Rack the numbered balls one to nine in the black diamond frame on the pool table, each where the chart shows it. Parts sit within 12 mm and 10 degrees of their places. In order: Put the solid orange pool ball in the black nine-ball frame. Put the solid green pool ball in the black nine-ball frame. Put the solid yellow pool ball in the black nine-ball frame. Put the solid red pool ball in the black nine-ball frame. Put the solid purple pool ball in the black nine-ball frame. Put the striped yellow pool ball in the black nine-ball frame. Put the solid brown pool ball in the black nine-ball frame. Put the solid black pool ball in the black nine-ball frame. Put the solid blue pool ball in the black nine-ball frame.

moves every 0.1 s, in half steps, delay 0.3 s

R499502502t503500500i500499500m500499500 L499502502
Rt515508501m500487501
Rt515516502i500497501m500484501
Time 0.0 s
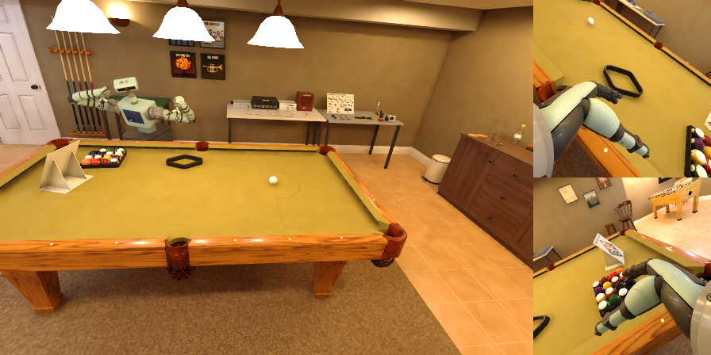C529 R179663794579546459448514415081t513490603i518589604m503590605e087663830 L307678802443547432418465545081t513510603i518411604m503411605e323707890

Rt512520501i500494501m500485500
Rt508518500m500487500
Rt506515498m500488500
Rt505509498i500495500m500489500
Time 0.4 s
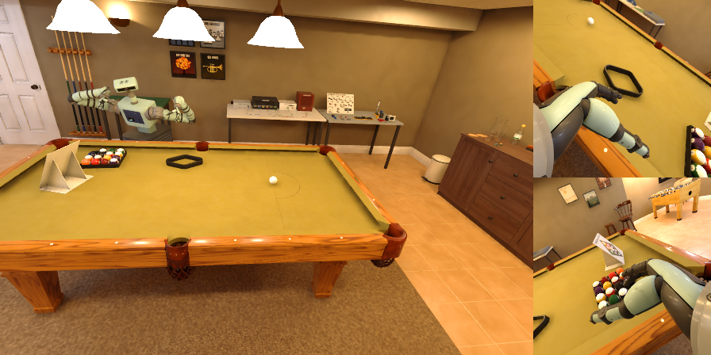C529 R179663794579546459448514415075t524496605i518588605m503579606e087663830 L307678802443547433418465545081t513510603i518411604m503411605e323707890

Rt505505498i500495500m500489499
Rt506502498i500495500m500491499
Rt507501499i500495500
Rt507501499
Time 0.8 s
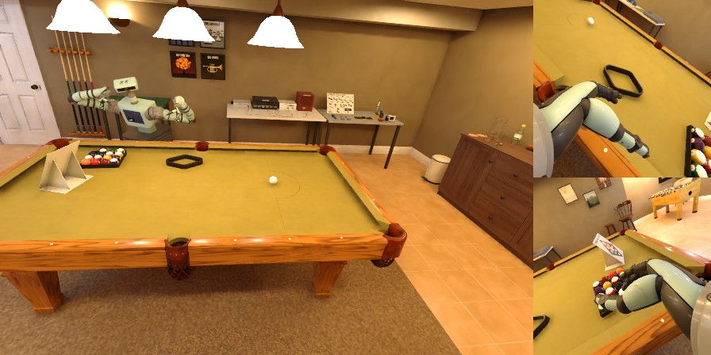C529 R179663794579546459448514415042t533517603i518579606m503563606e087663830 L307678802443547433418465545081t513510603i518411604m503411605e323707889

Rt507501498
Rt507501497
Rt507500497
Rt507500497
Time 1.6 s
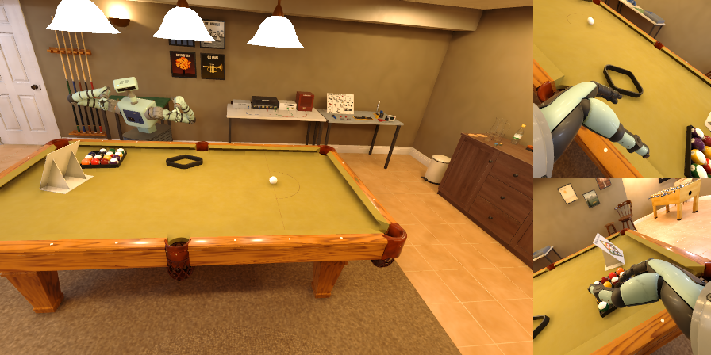C529 R179663794579546459448514415033t550519598i518573606m503555605e087663830 L307678802443547433418465545081t513510603i518411604m503411605e323707889

R515514513518492488500t506501496e496502502
R519516518524488482500t506502496e497504505
R525518524532486478500t506502496e494504506
R529516529538484472500t505501497e494506506
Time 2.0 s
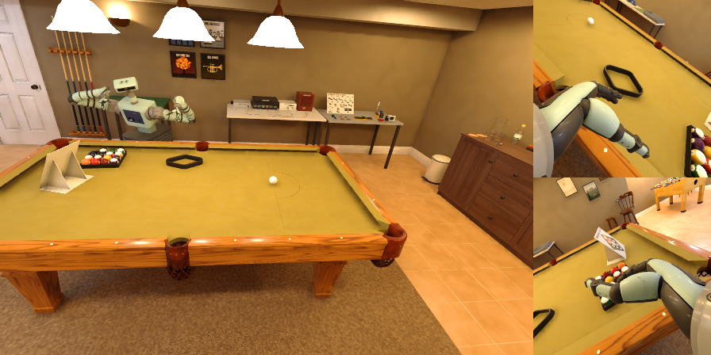C529 R181665796582545465452522415032t559520595i518573606m503555605e087664830 L307678802443547433418465545081t513510603i518411604m503411605e323707889

R533510534545482465500e494510506
R534502540552482458500e493512507
R534488542560486451500e489510509
R533472541570488443500e492510509
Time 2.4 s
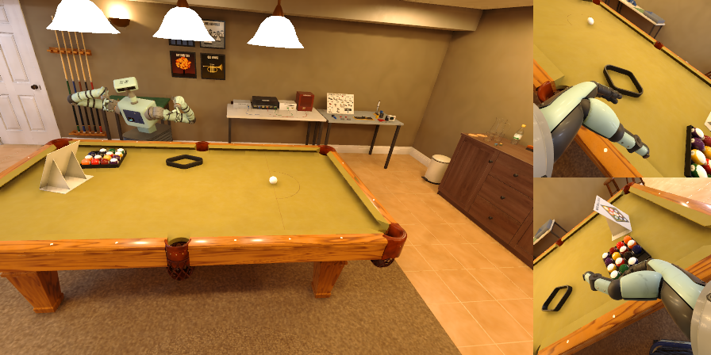C529 R188668801593534485468551420030t565522590i518573606m503555605e086665831 L307678802443547433418465545081t513510603i518411604m503411605e323707889

R526454532577490436500e491512510
R518434519583496430500e490516508
R504420501589502425500e490520508
R490410476595508419500e488518511
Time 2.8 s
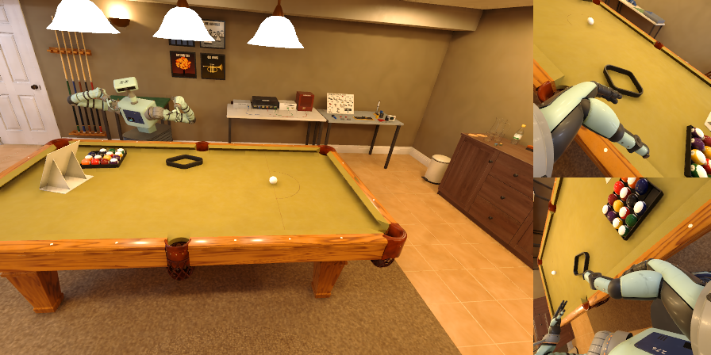C529 R195664810600504502498585447030t566522590i518573606m503555605e084667832 L307678802443547433418465545081t513510603i518411604m503411605e323707889

R473408448599512417500e489518509
R453418423603518415500e489520509
R434436398606524415500e492518509
R415460380605528416500e491516510
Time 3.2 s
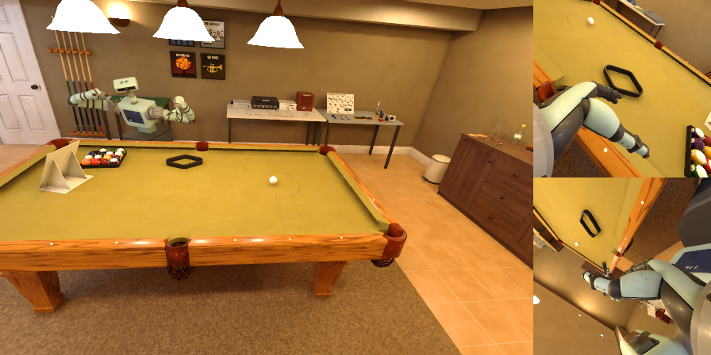C529 R195642807582447478556581516030t566522590i518573606m503555605e081670835 L307678802443547433418465545081t513510603i518411604m503411605e323707889

R399490371605532416500e489516512
R389526372602538419500e489516512
R386558382598542426500e492510512
R387584400595542431500e492508512
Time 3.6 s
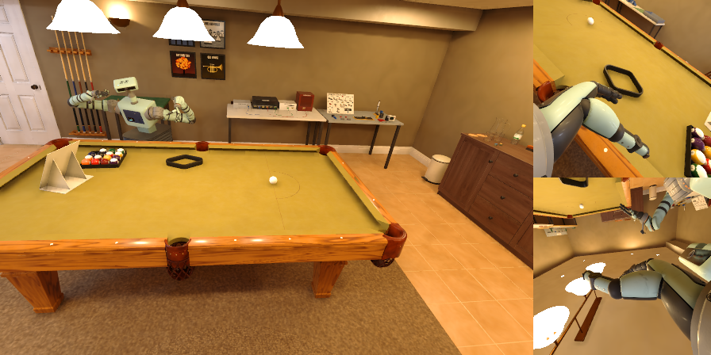C529 R178630781536450421592506539030t566522590i518573606m503555605e079673837 L307678802443547433418465545081t513510603i518411604m503411605e323707889

R392602425590544438500e492508512
R400614447586544444500e493508510
R412618470578544452500e497500508 L501500503
R425614490571542459500e498498506
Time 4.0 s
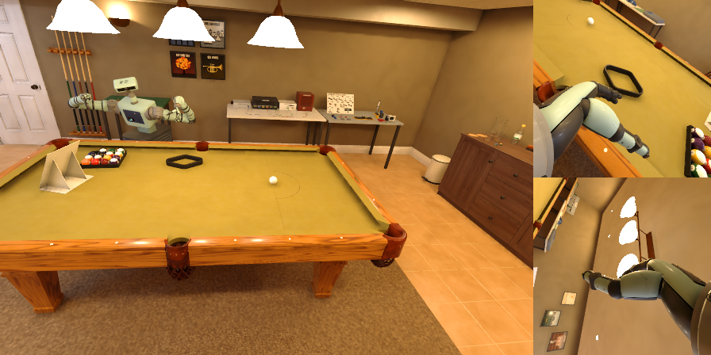C529 R152646755496512401581442490030t566522590i518573606m503555605e077676840 L307678802443547433418465545081t513510603i518411604m503411605e323707890

R437604508563538468500e496504507
R447590518557532473500e497504505
R457578521551528479500e499502502
R467562524542522485500e499500502
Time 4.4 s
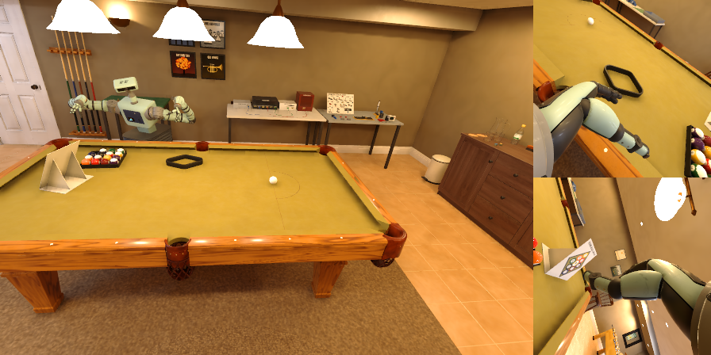C529 R135669750483562423551439439030t566522590i518573606m503555605e076678843 L307678802443547433418465545081t513510603i518411604m503411605e323707890

R477548523531518490500e500498500
R485534519522514493500e501498498
R491520513515508496500e501498498
R496510507
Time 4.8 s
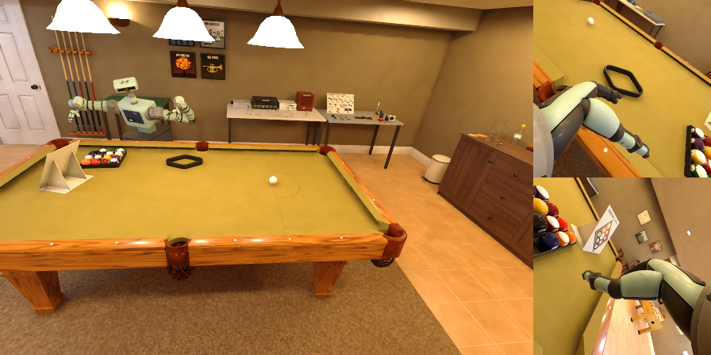C529 R125689756483590459525463410030t566522590i518573606m503555605e075679844 L307678802443547433418465545081t513510603i518411604m503411605e323707890

hold
hold
hold
hold
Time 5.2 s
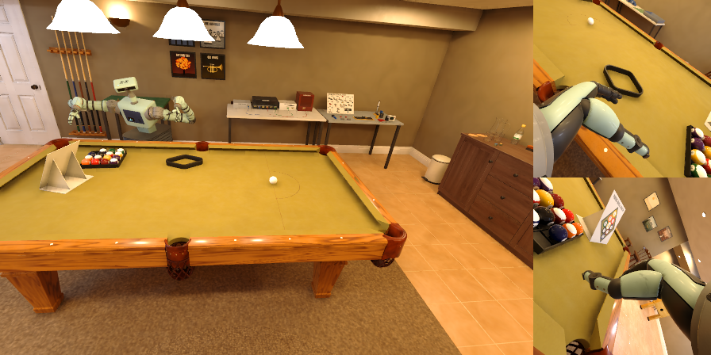C529 R123693758484593468519471406030t566522590i518573606m503555605e074679845 L307678802443547433418465545081t513510603i518411604m503411605e323707890

hold
R499502504
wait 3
B501503505
B504511517
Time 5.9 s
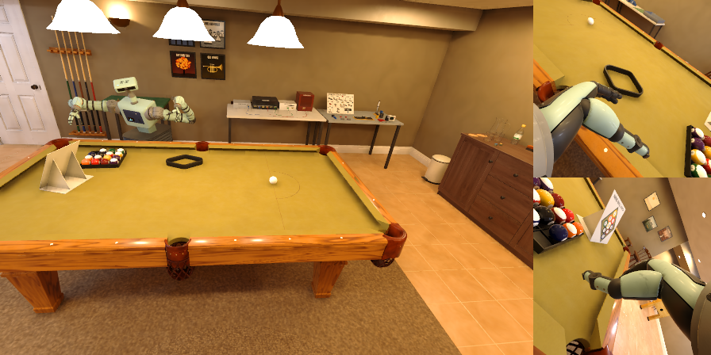C529 R123693758484593468519471406030t566522590i518573606m503555605e074679845 L307678802443547433418465545081t513510603i518411604m503411605e323707890

B506521532
B508531547
B511538558
R508498503 B512542564
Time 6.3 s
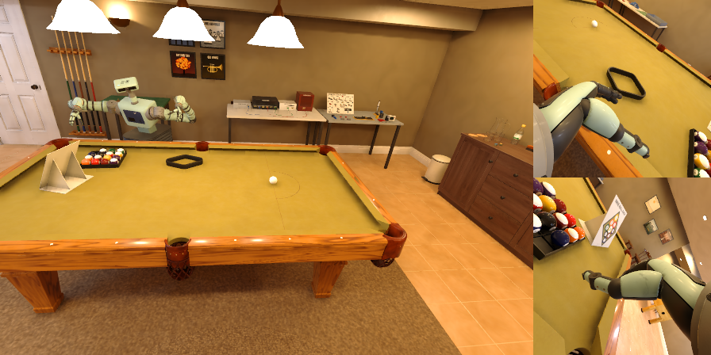C529 R129693754486593467522470407030t566522590i518573606m503555605e077679840 L311677804446547430416465542081t513510603i518411604m503411605e325707891

B512543566
B511542564
B510537557
B508529545
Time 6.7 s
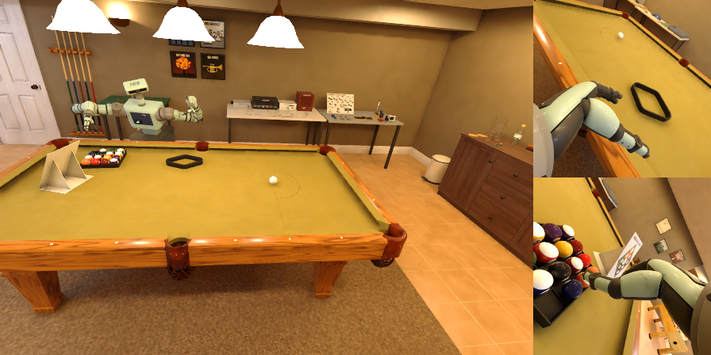C529 R172693733491593465539471412030t566522590i518573606m503555605e102679811 L343678815459547422410465526081t513510603i518411604m503411605e338707903

B506520531
B503510515
hold
hold
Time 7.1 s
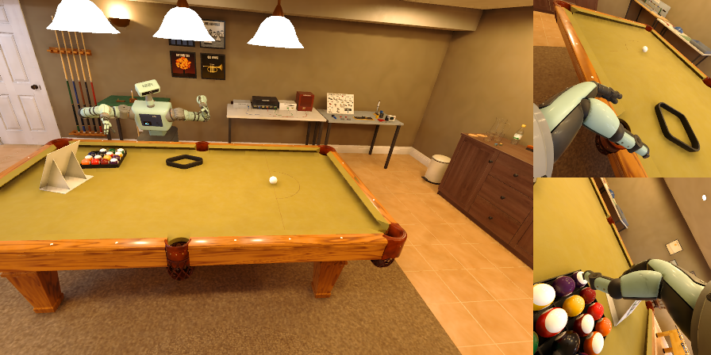C529 R209693723496593464551471419030t566522590i518573606m503555605e132679787 L366679829471547417407464512081t513510603i518411604m503411605e348707917

hold
hold
R490512486494502498500
R471522471489504498500
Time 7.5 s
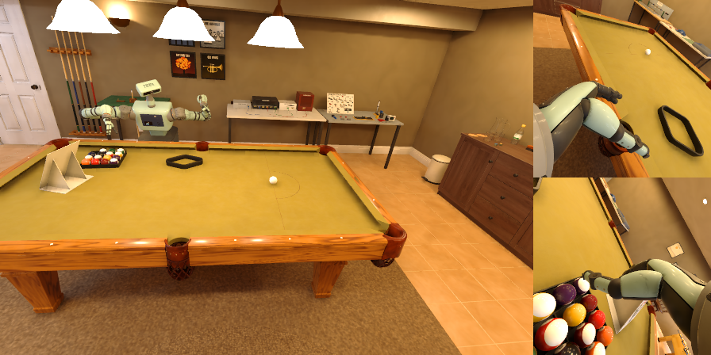C529 R214693722498593464553471421030t566522590i518573606m503555605e137679783 L368678832473547416407465510081t513510603i518411604m503411605e350707919

R455532455486504495500
R445540442484506494500
R440548435489510495500
R439550433493510496500 L499502502
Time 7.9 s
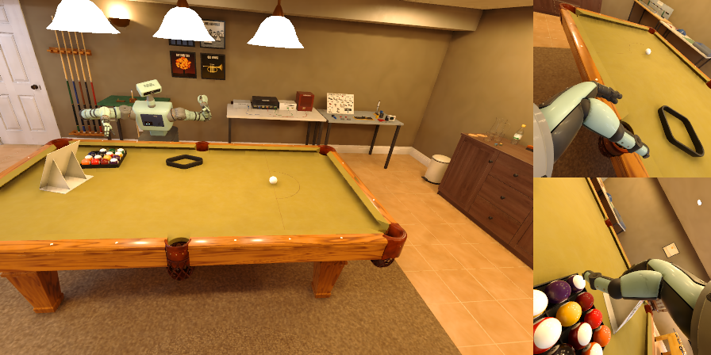C529 R211696717498591459551466421030t566522590i518573606m503555605e135681785 L369678832473547416407465510081t513510603i518411604m503411605e350707919

R439550430503512499500
R437550429513514502500
R441548434522514503500
R448544438528516505500
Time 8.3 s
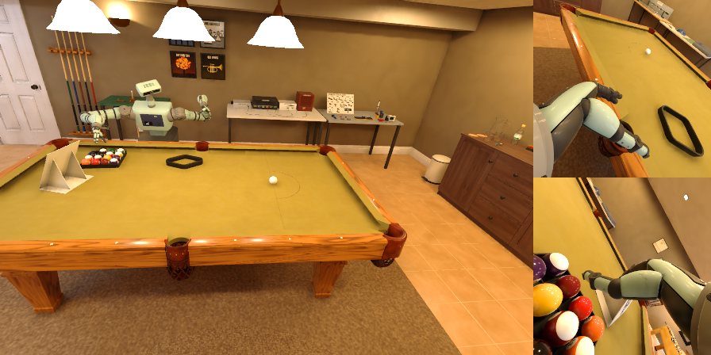C529 R198706702498589454545460420030t566522590i518573606m503555605e132688788 L368678832473547416407465510081t513510603i518411604m503411605e350707919

R455544445532516507500
R462546455530514508500
R472548469524510507500
R480548479517506504500
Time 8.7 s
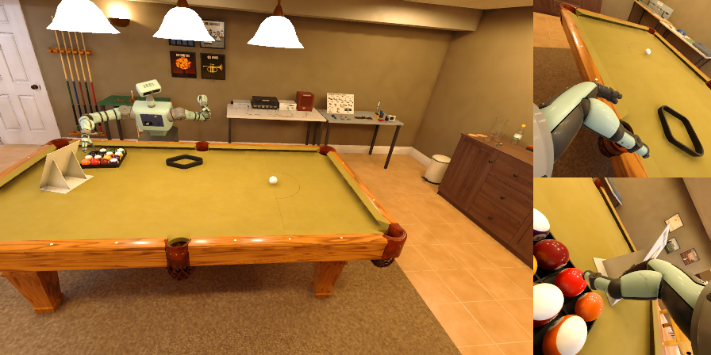C529 R185717687491596472536477410030t566522590i518573606m503555605e138691782 L368678832473547416407465510081t513510603i518411604m503411605e350707919

R490530491
hold
hold
hold
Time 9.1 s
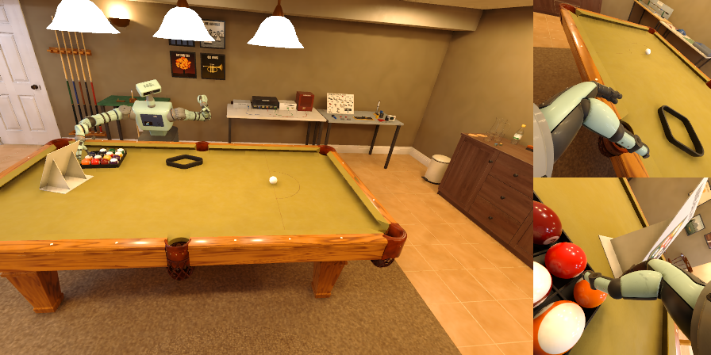C529 R179726681487598489531493405030t566522590i518573606m503555605e147693775 L368678832473547416407465510081t513510603i518411604m503411605e350707919

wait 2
R502502501
hold
R500500500
hold
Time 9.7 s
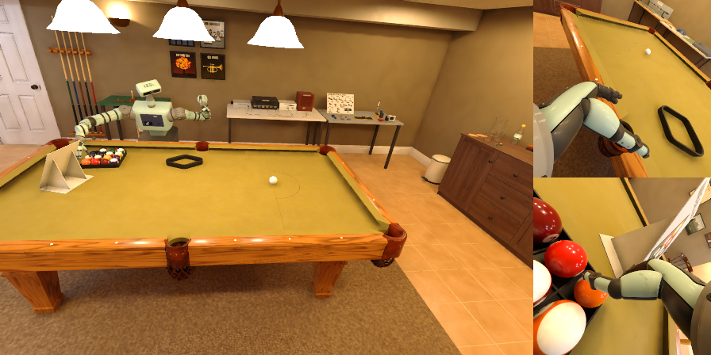C529 R179728681486598489531494405030t566522590i518573606m503555605e147693775 L368678832473547416407465510081t513510603i518411604m503411605e350707919

hold
hold
R499522504498500499500
R497542505498500496500
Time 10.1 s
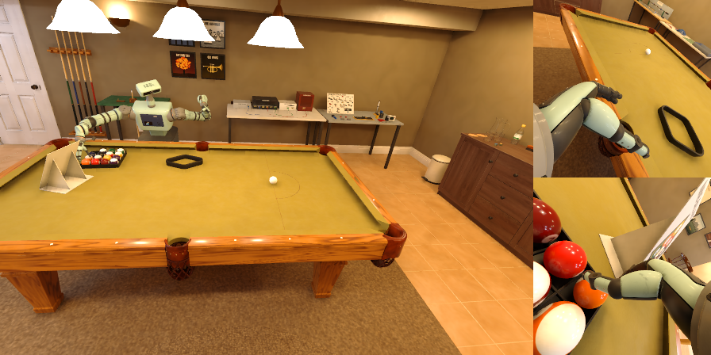C529 R179728681486598489531494405030t566522590i518573606m503555605e148693774 L368678832473547416407465510081t513510603i518411604m503411605e350707919

R495540504
R497528505
R502516508
R505506511
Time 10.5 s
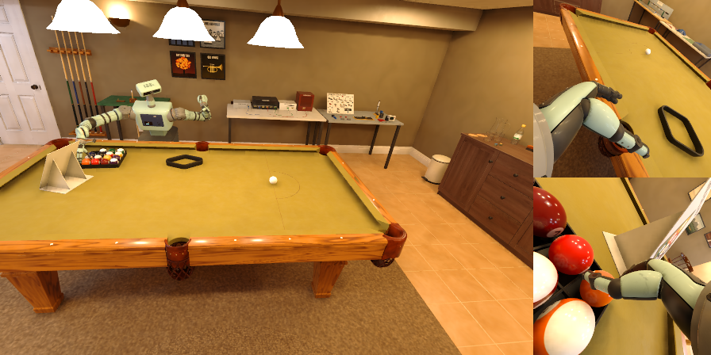C529 R179733681488599488531493405030t566522590i518573606m503555605e147696775 L368678832473547416407465510081t513510603i518411604m503411605e350707919

R507502512
R505500513
R505500513
R505502511
